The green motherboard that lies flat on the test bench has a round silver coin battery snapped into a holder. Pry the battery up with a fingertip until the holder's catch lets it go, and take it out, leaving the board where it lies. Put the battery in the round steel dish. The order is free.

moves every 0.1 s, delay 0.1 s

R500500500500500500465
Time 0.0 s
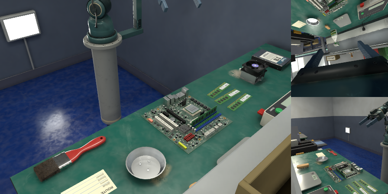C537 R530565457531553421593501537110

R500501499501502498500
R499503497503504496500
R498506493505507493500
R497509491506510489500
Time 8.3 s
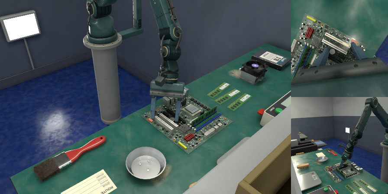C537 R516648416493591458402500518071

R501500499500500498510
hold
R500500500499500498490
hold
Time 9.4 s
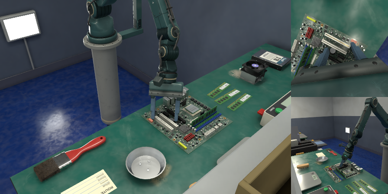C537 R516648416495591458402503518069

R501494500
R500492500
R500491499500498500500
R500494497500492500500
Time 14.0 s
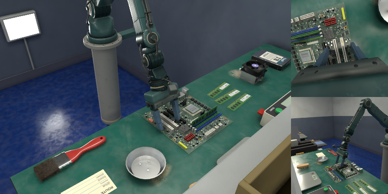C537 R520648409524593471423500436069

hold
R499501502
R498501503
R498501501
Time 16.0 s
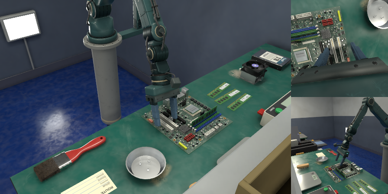C537 R517644408514592463424486437069

R497503498506500492500
hold
hold
hold
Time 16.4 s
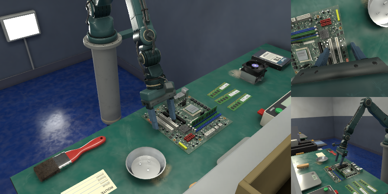C537 R516645407522593470423498436069

hold
R506499505501499499500
R513498510502499498460
R516499514502499498460
R515500513501500499460
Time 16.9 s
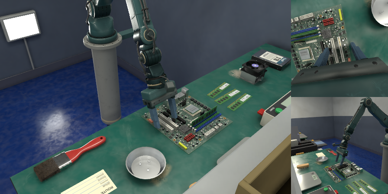C537 R518645409524593471424500435069

R509501508
hold
R500500500500500500466
R500500500500500500470
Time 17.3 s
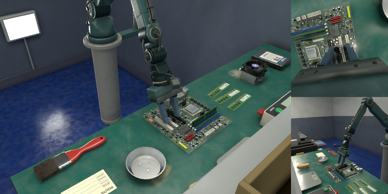C537 R522645413525593472424501436030

hold
hold
hold
hold
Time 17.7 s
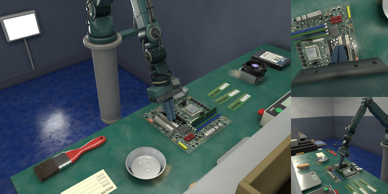C537 R522645413525593472424501436002

R500499500
R500497500
R500494500
R500493500
hold
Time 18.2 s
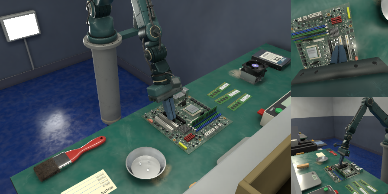C537 R522644413525593472424501436002

hold
hold
R500495499
R499488498
R496480492498501501500
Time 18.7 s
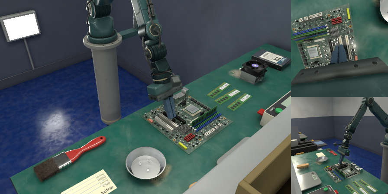C537 R522643413524593472424501435002

R491476484497503502500
R484477472493508504500
R478481463490512506500
R475489458488514507500
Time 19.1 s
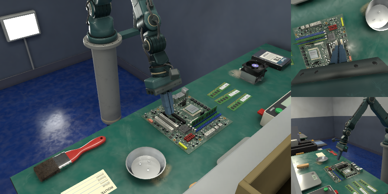C537 R519634407521592467421496439002

R474495456487514508500
R473502454487514508500
R472506454487514508500
R474510458489512506500
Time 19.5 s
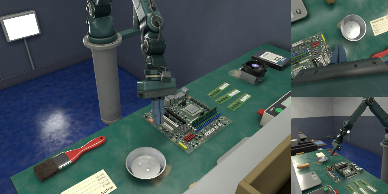C537 R508631389504586450412479457002

R478512464492508504500
R484513472496504502500
R489511481
R495507490
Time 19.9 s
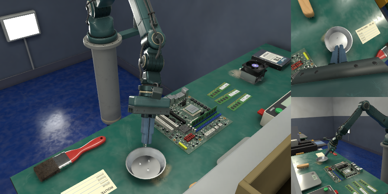C537 R499636375492580441409469471002

hold
hold
hold
R499508500
R498515500
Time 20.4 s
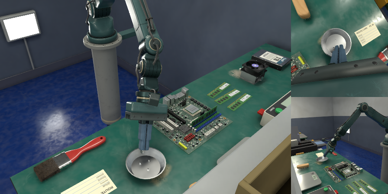C537 R498637372492580440409469471002

R498518500
R500514500
R501509500
R501506500500500500530
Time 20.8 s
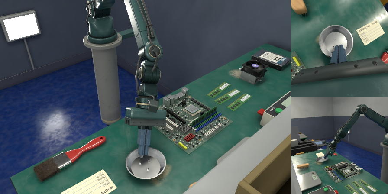C537 R498643372492580441409469471002

R500503500
hold
hold
hold
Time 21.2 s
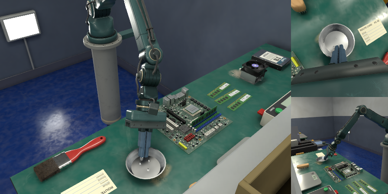C537 R498645372492580440409469471008

hold
hold
hold
R500494501
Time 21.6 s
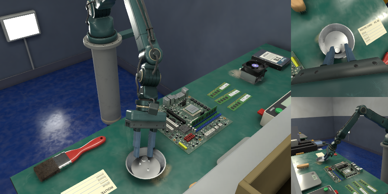C537 R498645372492580441409469471032

R500487502
R501476505
R501467508500500500518
R502456512
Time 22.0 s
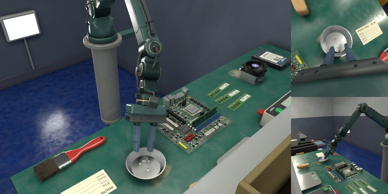C537 R498638373492580440409469471032

R502451514
R502456513
R502465510
R501481506
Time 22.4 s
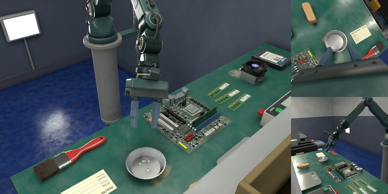C537 R499621378492580440409469471050

hold
hold
hold
hold
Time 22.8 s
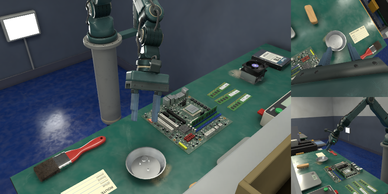C537 R499617379492580440409469471050

hold
hold
hold
hold
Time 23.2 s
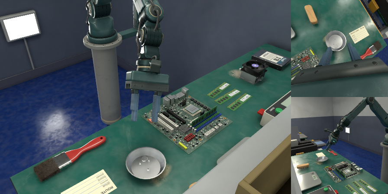C537 R499617379492580440409469471050

hold
